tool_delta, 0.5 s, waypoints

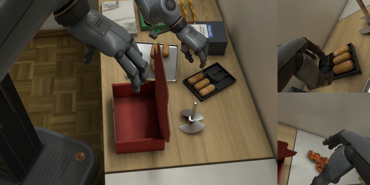R -51 498 453, 0 100 0, 93 0 -36, 96, tips 17 -13 122, 29 106 123, 6 107 125, -18 107 121. L 202 877 823, 27 96 -6, -76 25 60, 19, tips 16 -21 123, 26 -70 125, 6 -43 69, -13 -42 60. Base. Camera 1774, 0 79 61, 100 1 0

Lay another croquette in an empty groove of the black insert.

R500500500 L537590477483497433505t501503500i501496500m500499505r500501506
